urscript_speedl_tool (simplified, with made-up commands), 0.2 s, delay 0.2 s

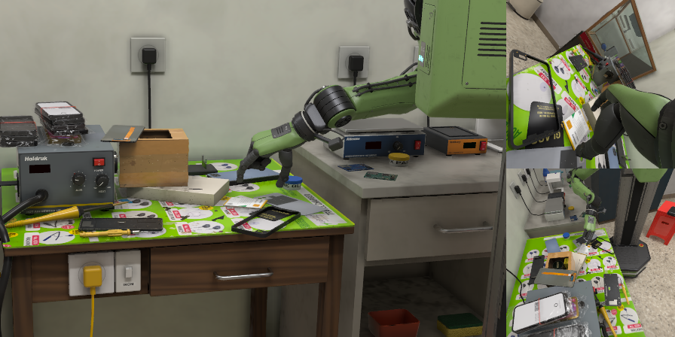R 31 466 1704, -23 91 35, -96 -15 -22, 48, tips 15 3 124, 15 90 125, 6 44 75, -10 40 66. Camera 527, 1 25 97, 100 -3 0

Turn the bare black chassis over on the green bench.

speedl(in_tool([-0.008, 0.035, 0.036, 0.42, 0.01, 0.53]), a=5)
rq_move(126)
set_thumb([0.000, 0.000, 0.000])
set_index([0.000, 0.000, 0.000])
set_middle([0.000, 0.000, 0.000])
set_ring([0.000, 0.000, 0.000])
